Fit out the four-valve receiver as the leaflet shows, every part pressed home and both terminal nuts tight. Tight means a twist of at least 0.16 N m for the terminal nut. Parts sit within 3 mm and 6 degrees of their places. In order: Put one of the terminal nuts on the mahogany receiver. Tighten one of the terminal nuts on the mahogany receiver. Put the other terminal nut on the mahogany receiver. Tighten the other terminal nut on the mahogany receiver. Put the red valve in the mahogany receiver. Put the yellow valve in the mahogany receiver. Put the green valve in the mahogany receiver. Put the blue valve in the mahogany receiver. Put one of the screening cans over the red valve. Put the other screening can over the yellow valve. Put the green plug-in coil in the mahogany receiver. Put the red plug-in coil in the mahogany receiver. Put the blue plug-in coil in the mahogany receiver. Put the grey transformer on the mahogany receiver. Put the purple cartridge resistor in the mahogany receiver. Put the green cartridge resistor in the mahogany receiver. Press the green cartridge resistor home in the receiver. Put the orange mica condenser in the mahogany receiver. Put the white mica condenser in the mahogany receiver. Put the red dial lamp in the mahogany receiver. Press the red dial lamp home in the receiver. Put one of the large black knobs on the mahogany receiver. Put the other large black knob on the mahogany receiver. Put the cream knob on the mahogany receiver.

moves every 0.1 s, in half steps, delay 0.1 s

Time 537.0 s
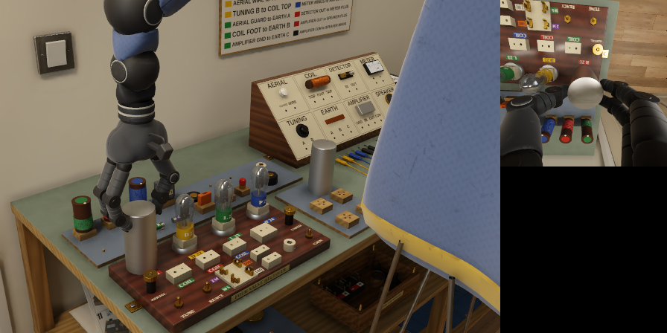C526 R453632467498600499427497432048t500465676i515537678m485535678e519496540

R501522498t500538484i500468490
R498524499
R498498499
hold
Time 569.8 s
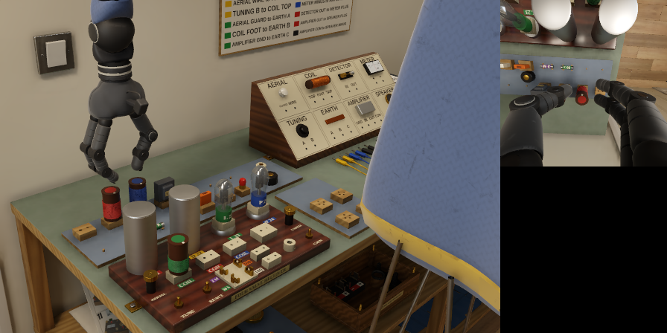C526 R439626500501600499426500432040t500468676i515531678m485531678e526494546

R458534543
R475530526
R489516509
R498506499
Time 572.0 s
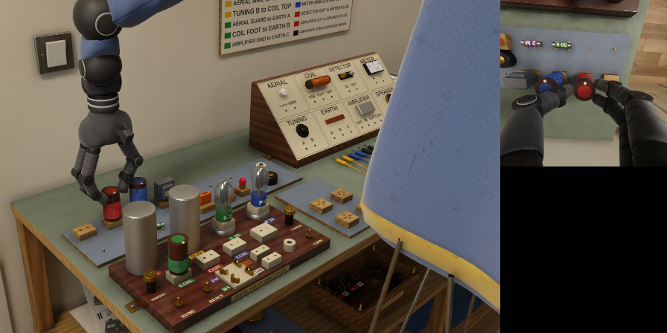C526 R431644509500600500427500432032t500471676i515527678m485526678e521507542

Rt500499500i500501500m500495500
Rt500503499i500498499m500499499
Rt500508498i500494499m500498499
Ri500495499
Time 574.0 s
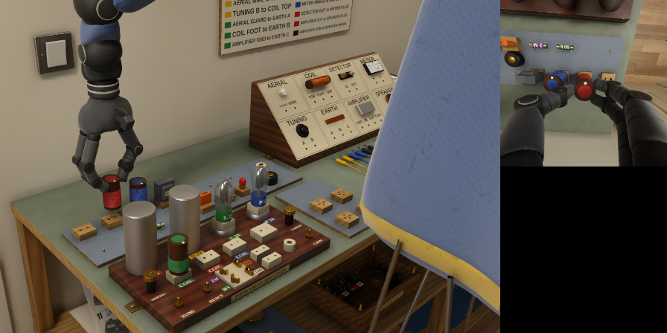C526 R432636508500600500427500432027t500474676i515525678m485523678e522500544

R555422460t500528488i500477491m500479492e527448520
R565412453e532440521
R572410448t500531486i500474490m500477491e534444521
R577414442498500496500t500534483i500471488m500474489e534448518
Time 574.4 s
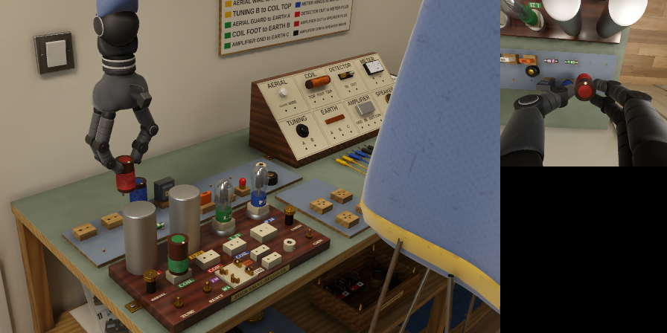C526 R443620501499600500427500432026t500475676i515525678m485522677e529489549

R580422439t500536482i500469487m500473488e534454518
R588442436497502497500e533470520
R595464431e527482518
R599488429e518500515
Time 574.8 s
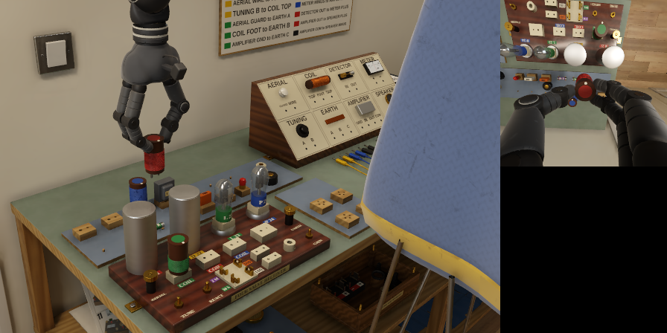C526 R457605490499600500426499432025t500475675i515525678m485522677e537478553

R596512432498500496500e506514508
R572558446e494546508
R547596463t500533484i500471488m500474489e482576503
R528612476t500530487i500474490m500477491e480586502
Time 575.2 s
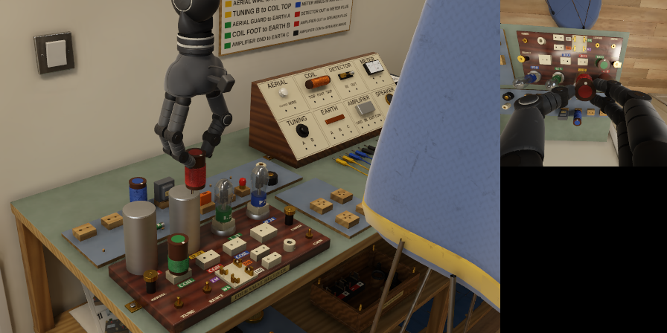C526 R479608475499600499426499433025t500475675i515525678m485522677e539481555

R516602484498502499500i500473490e486582501
R512580489t500533484i500470488m500474489e492568501
R508554494t500535482i500469487m500473488e497542503
R505526494e502526504
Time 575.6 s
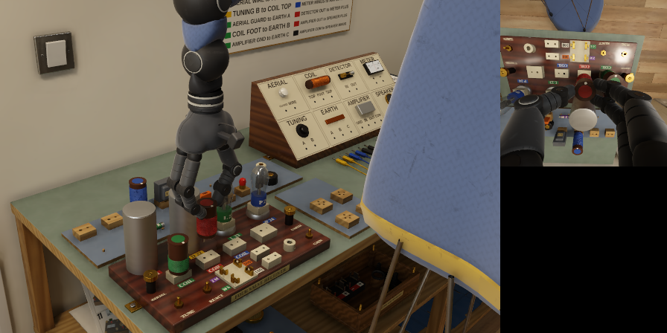C526 R484630472501600498425500434025t500475676i515525678m485522677e535498555

Re502512501
R500498497t500533484i500471488m500474489
Rt500528488i500475490m500478492
Rt500524490i500477492m500481493
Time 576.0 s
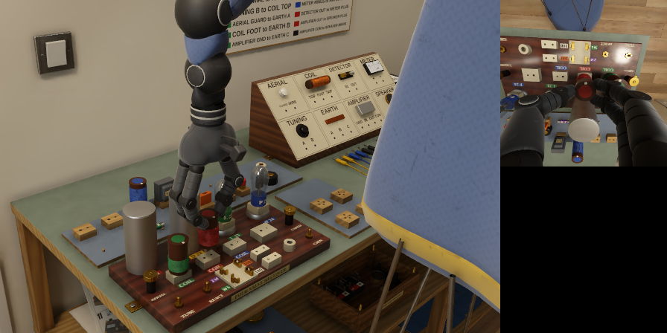C526 R484634471501600498425499434025t500475675i515525678m485522677e534501555

hold
R500498497
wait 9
R500500497497498503500
R501504496
R503506497
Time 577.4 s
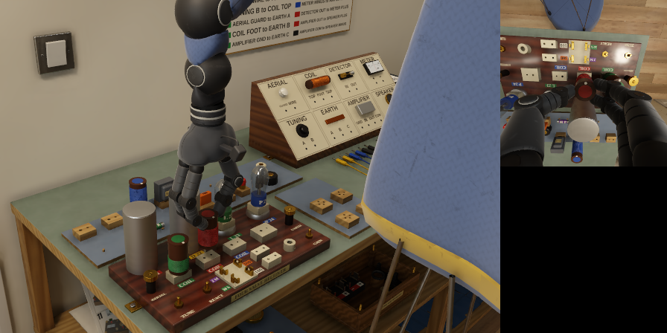C526 R484634471500600497426498433025t500475675i515525678m485522677e535501555

R500508497
R498508496
R498508496
R500508497
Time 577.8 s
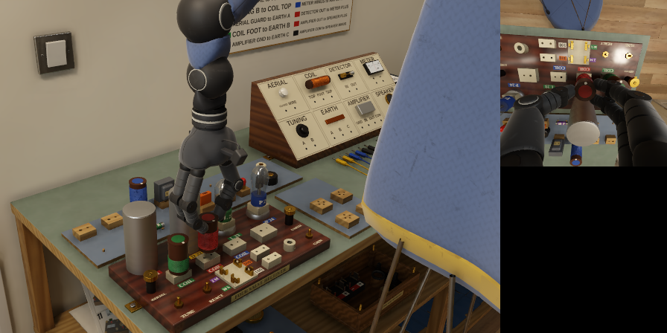C526 R484636471499600497426497433025t500475675i515525678m485522677e535503556

R500508497
R500508497
R500506497
R500506497
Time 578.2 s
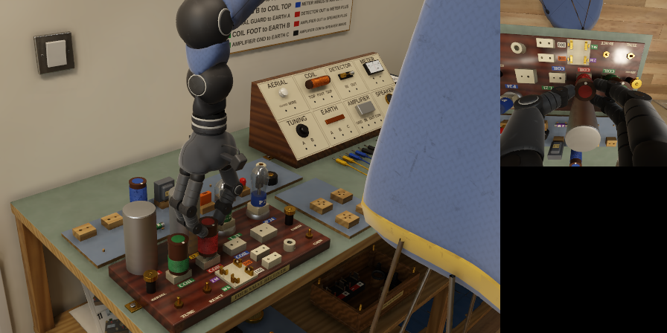C526 R484638471499600497426497433025t500475675i515525678m485522677e535505555

R500506497
hold
hold
hold
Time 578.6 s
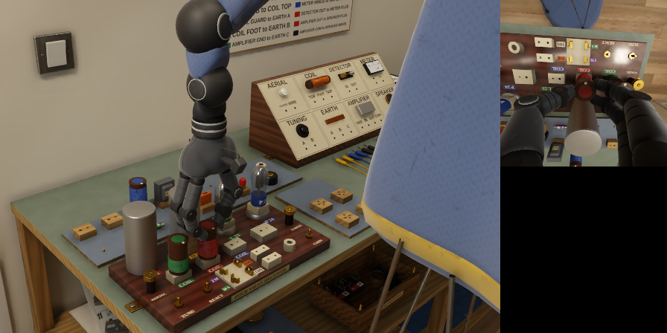C526 R484640471499600497426497433025t500475675i515525678m485522677e535506555

R500500497
R500504497
R500508497
R500512497t500526489i500475490m500480492
R500516497t500529487i500472488m500477491
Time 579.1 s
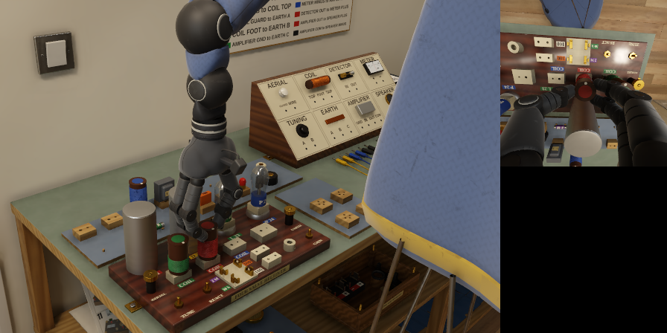C526 R484640471499600497426497433025t500475675i515525678m485522677e535506555

R500520497t500534483m500474489
R501524496t500536482i500471488m500473488e499514502
R501528496
R500498497t500535483m500473489
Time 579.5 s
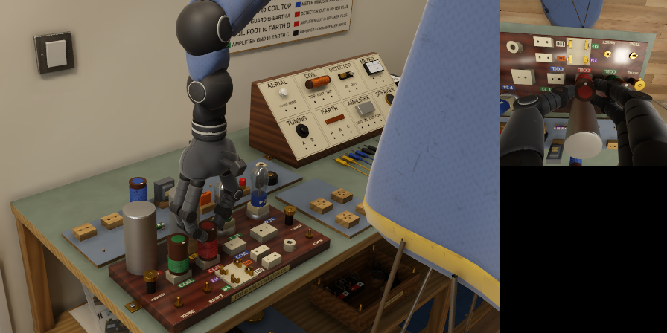C526 R484641471499600497426497433024t500476675i515525677m485521677e535507555

hold
hold
hold
hold
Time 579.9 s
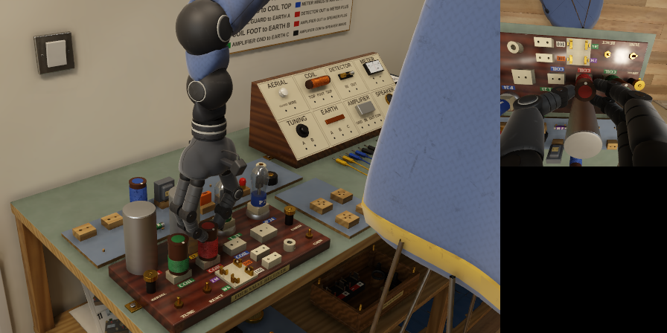C526 R484640471499600497426497433025t500475675i515525677m485521677e535506555

hold
R500498497
R500496497
Rt500533484i500472489m500475489
Rt500528488i500476492m500479492
Rt500530487i500474491m500477491
Rt500534484i500472489m500474489
R500498497t500528488i500477492m500479492
R500500497t500510497i500492498m500493498
Rt500499500i500501500m500501500
R500502497t500498500i500502500m500502500
Rt500497500i500503500m500503500
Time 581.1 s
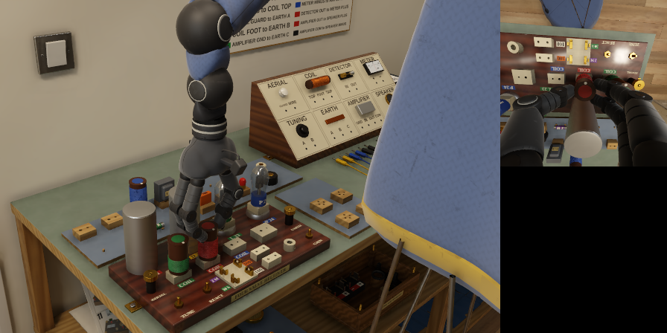C526 R484640471499600497426497433029t500473675i515527678m485523677e535506555

hold
hold
R500478497t500499500i500501500m500504500
R497454500t500498500i500502500m500505500
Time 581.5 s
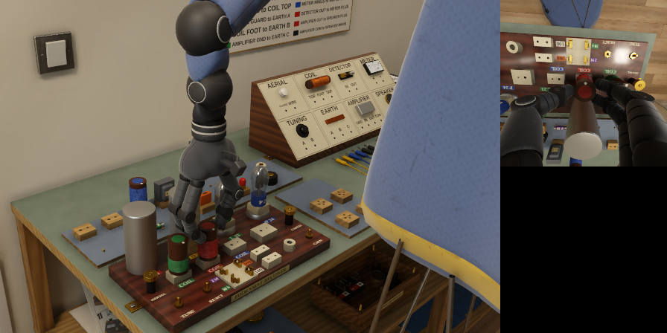C526 R484640471499600497426497433033t500471676i515529678m485525677e535507555

R489430509
R479416522t500498501
R462418542t500498501m500502501
R445434559e522450511
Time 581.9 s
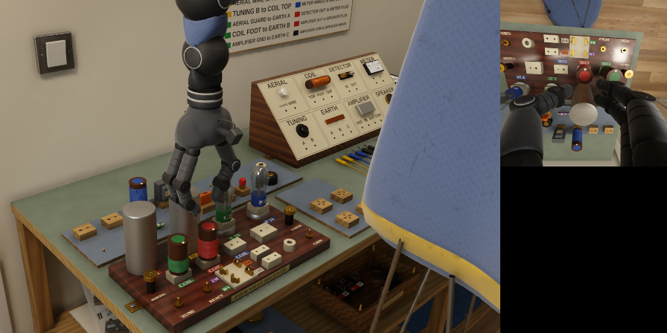C526 R481625475499600497426497433039t500469676i515531678m485530677e538497557

R433464574501500498500e515468507
R426488582503500500500e507488504
R425510583e500504500
R425520583503500500500e491510495
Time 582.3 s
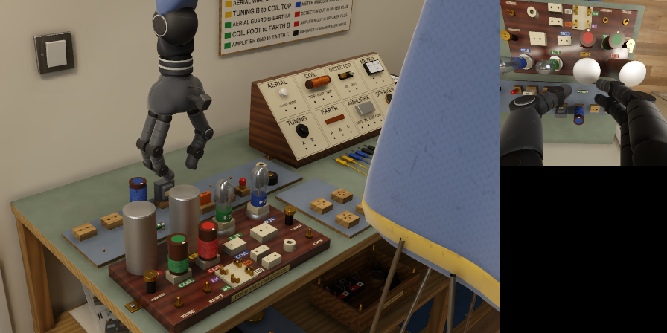C526 R466619492500600497426498433040t500468677i515531678m485531678e541490558

R428528583504498501500e485520493
R430530580e482524490
R434534572e479526488
R443536562e477524484
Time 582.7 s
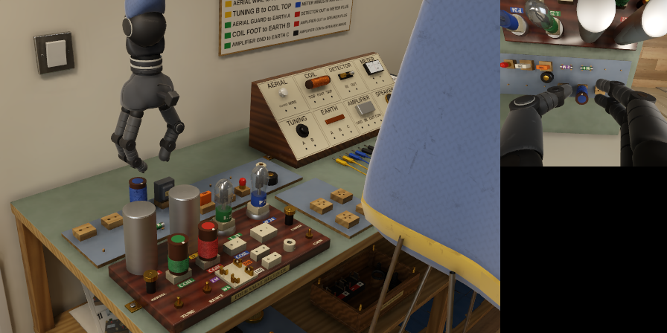C526 R451625511500600499427499432040t500468677i515531678m485531678e538493557

R460534545e480526486
R475528526e485528490
R488514508503500503500
R498506499
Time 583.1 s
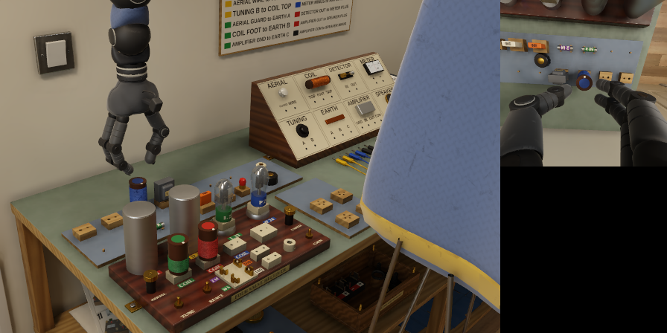C526 R443632520500600499427499432040t500468677i515531678m485531678e534497554

hold
hold
R500498497
hold
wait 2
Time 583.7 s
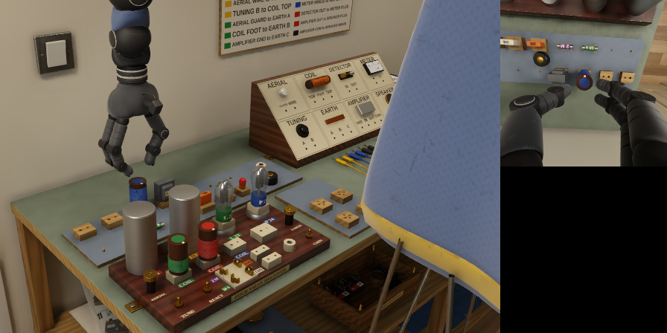C526 R443633520499600500427500432040t500468677i515531678m485531678e534498554

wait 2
R500522497
R500546497501500498500
R503554497
R501542498500500500500
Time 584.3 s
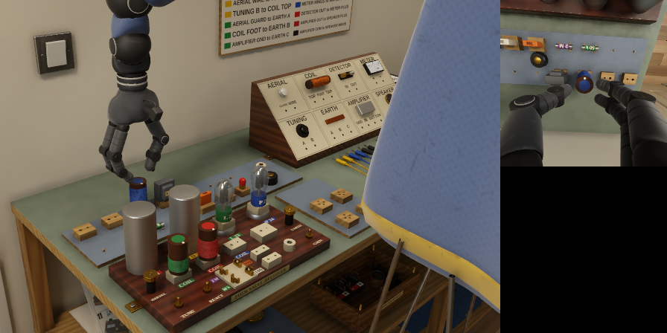C526 R443638520500600500427500432040t500468677i515531678m485531678e533501553

R501524498
R500506497
hold
hold
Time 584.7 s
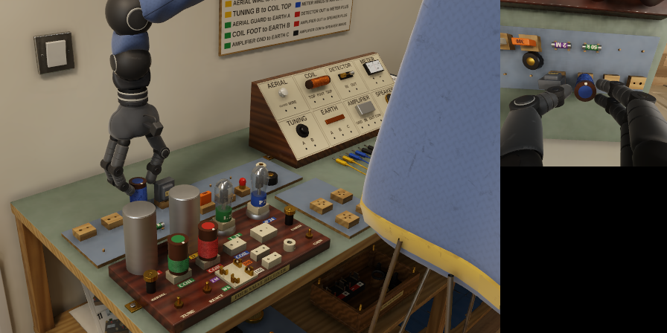C526 R443644520500600500427500432040t500468677i515531678m485531678e532506553

Rt500504500i500496500m500495500
Rt500505500m500494500
Rt500505500i500496500m500494500
Rt500505500i500496500m500494500
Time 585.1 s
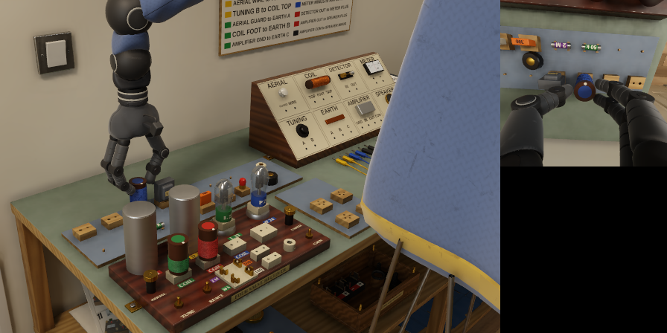C526 R443644520500600500427500432034t500471677i515528678m485528678e532506553

Rt500499500i500499500m500494500
Rt500501500m500499500
Rt500506498i500496499m500497498
Rt500511497i500494499m500495498
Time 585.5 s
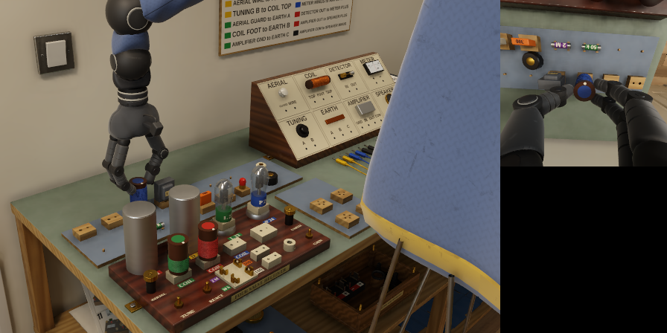C526 R443644520500600500427500432031t500471677i515527678m485524679e532506553

Rt500509497i500494498m500494498
R500492497i500493498m500493498
R498486499t500508498
R498484499
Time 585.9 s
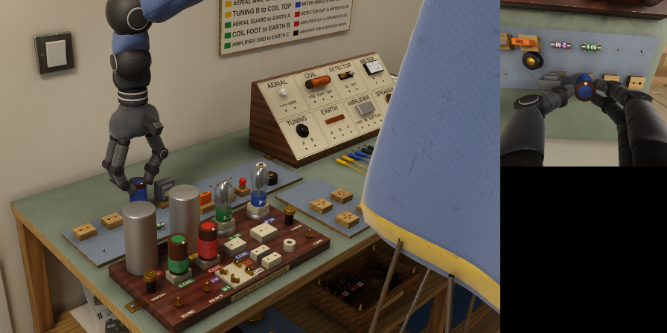C526 R443644520500600500427500432028t500474676i515526678m485524678e532506553

R500482497m500493498
R500480497t500509497
R501480498i500492498e498484499
R503480497m500492498e498488499
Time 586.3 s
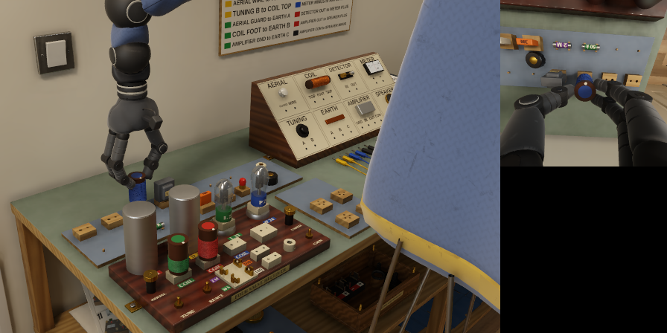C526 R443640520500600500427500432028t500474677i515526678m485524678e533504554

R501482496e498492499
R500490497t500510497e498500499
hold
R500496497
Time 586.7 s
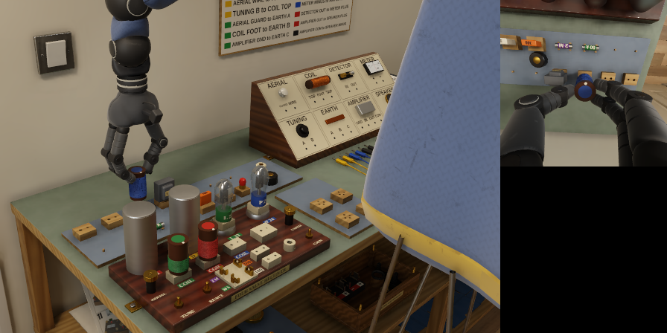C526 R443638520500600500427500432028t500474676i515526678m485524678e533501554

hold
R502494494t500514495i500488496m500489496
R511480491t500525489i500480493m500480492
R523462482t500536481i500471488m500471487
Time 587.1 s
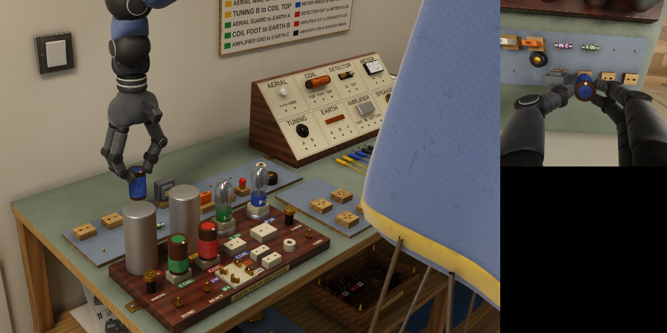C526 R443637520500600500427500432027t500474676i515526678m485523678e533501554

R540442471t500536482i500470488
R556430458m500471488
R567422452e536450520
R572418448500500497500e536446517
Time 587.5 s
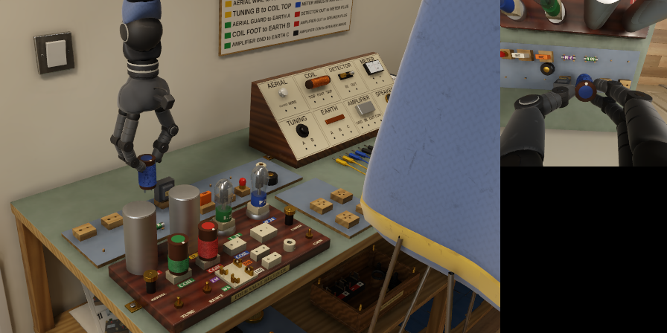C526 R451626514499600500427500432025t500476675i515526678m485523678e539493558

R573418447e536452517
R576422444498502496500e537450515
R583438439
R588456436
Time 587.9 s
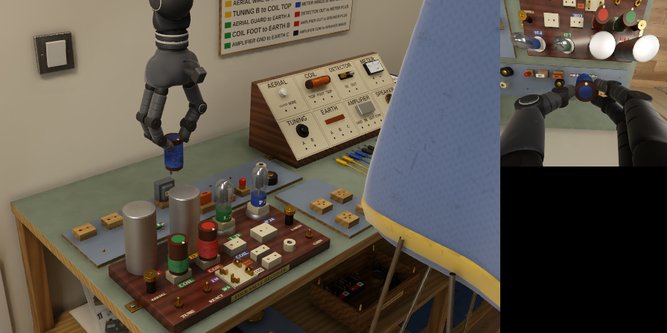C526 R467609503499600500426500432025t500476675i515526678m485523678e548481561

R590488437e521496512
R586522439e509518511
R567564449e495550509
R549594463e488574508
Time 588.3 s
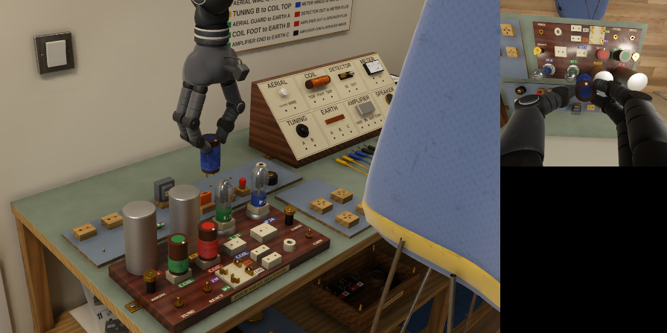C526 R486606490500600500426500433025t500476675i515526678m485523678e552479564

R539602470e486582507
R532592475498502499500e491576505
R522570480e493560502
R515548489e497542500
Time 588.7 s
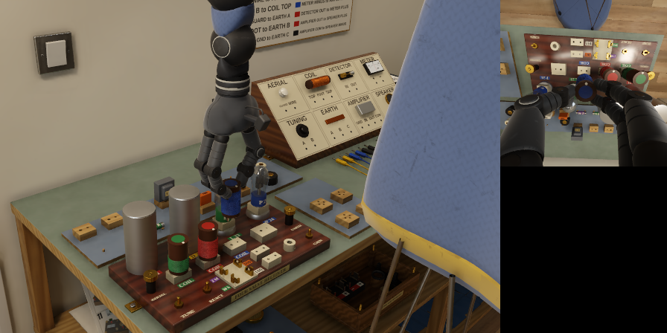C526 R495627484501600499426500433025t500476675i515526678m485523678e548495564

R505524494
hold
hold
hold
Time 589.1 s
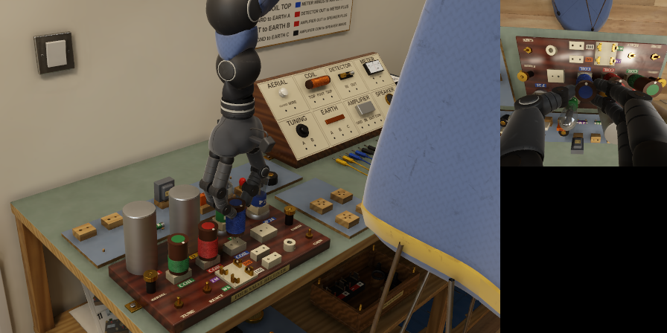C526 R497634482501600499425500433025t500476675i515526678m485523678e547501564

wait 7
R501498496499498502500
R503500497497498503500
R503504497497500503500
R501506498
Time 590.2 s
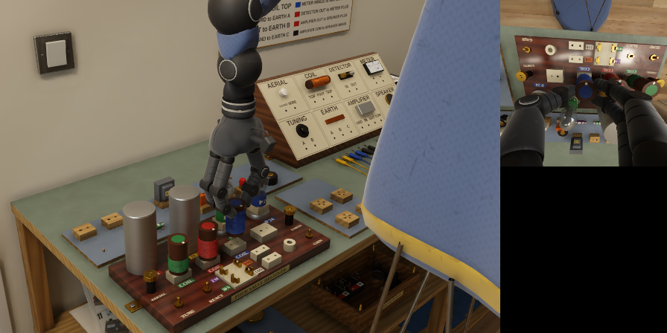C526 R497634482500600498426498433025t500476675i515526678m485523678e549501565

R500506497499500502500
R498508496i500469487
R500508497
R500508497
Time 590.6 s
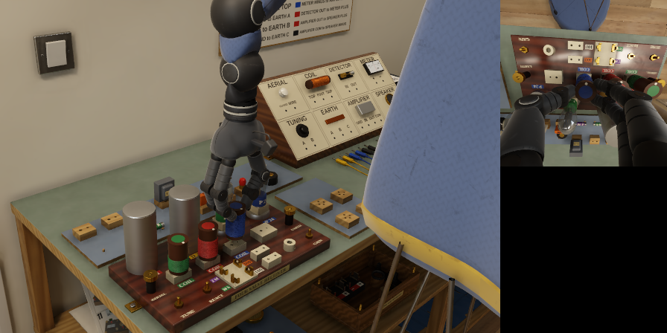C526 R497636482499600497426497433025t500476675i515526678m485523678e550503566

R500506497
R500508497
R500508497
R501508496
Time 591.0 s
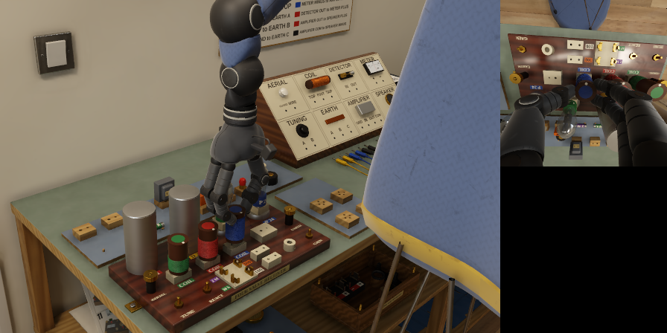C526 R497638482499600497426497433025t500476675i515526677m485523678e550505566

hold
R500500497
hold
hold
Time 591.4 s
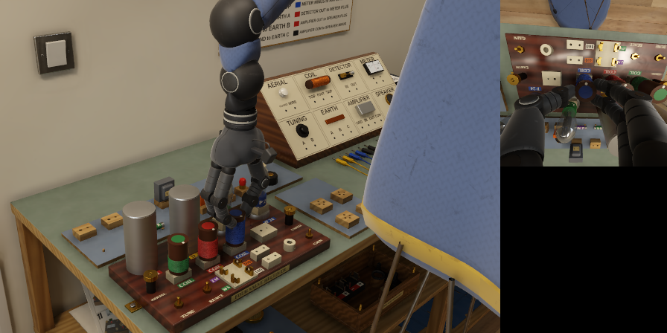C526 R497640482499600497426497433025t500476675i515526677m485523678e550506566

hold
R500500497
R500504497
R500508497
R500512497
R500516497
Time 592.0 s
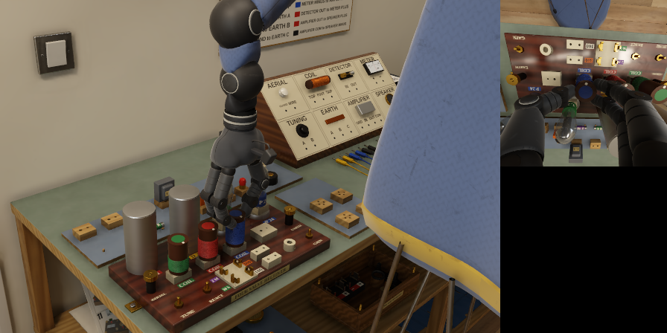C526 R497640482499600497426497433025t500476675i515526677m485523677e550507566

R500520497t500535482i500471488
R500524497
R500496497
hold
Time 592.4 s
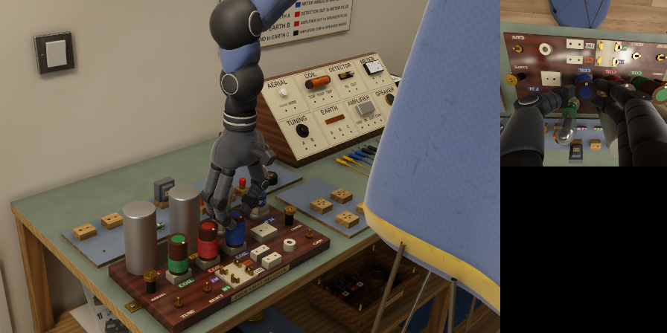C526 R497641483499600497426497433025t500477675i515526677m485523677e550508566

hold
hold
hold
hold
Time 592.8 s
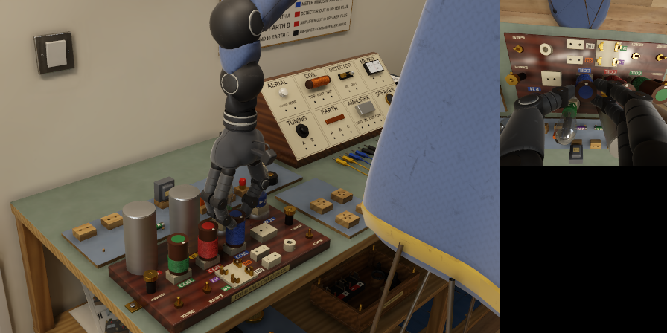C526 R497641483499600497426497433025t500476675i515526677m485523677e550507566

R500496494
R500494494
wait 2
R498496496t500519493i500485496m500485495
R498498496t500501500i500499500m500499500
Rt500499500i500501500m500501500
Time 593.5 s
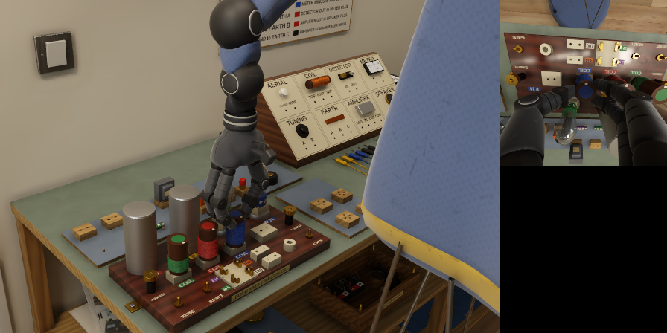C526 R497641482499600497426497433025t500476675i515526677m485523678e550507566

R501500496t500498500i500503500m500503500
Rt500498500m500503500
Ri500502500
R500494497t500497500i500503500m500504500
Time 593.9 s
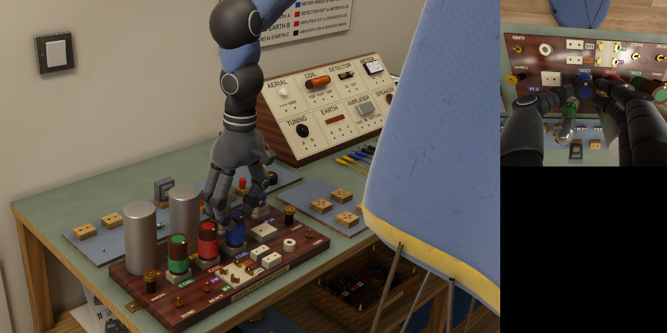C526 R497641482499600497426497433032t500472676i515529678m485526678e550508566

R497478500t500490500i500508500m500511500
R493456505
R486434517t500493501e513448503
R476420529501500498500e517434504
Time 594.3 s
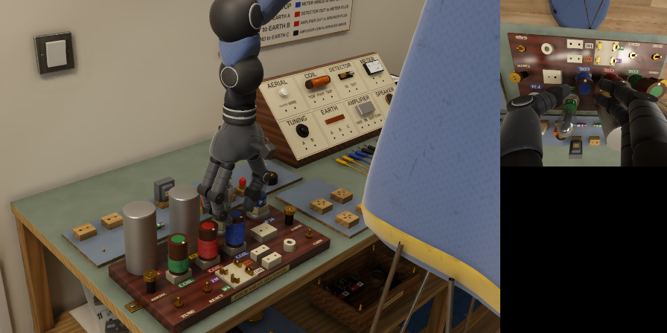C526 R496636483499600497426497433048t500464676i515535678m485535678e551504566

R459422546i500501500e522438505
R443436562e522450505
R433468574501498498500
R426500582
